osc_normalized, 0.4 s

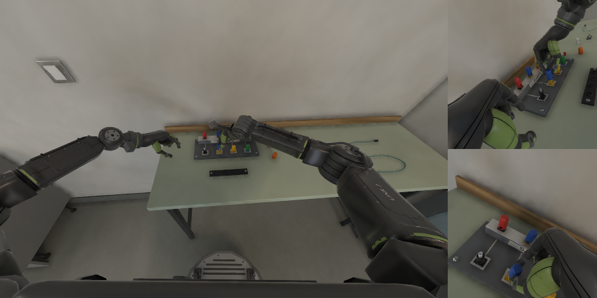R 585 24 64, -6 30 -95, 99 14 -2, 8, tips 15 28 125, 16 57 126, 7 45 65, -10 41 58, -22 41 52. L 520 220 94, 0 -45 -89, -77 57 -29, 22, tips 15 -21 124, 15 -73 125, 6 -44 74, -10 -40 66, -21 -39 60. Base. Camera 103 3 579, 66 0 -75, 1 -100 0

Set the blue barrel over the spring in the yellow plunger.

[0.001, 0.000, -0.006, 0.000, 0.000, 0.000, 0.83, -0.006, -0.062, 0.012, -0.008, 0.065, 0.018, 0.000, 0.000, 0.000, 0.001, -0.006, 0.000, 0.000, 0.000, 0.000, 0.000, 0.000, 0.000, 0.000, 0.000, 0.000, 0.54, 0.000, 0.000, 0.000, 0.000, 0.000, 0.000, 0.000, 0.000, 0.000, 0.000, 0.000, 0.000, 0.000, 0.000, 0.000, 0.000, 0.000, 0.000]
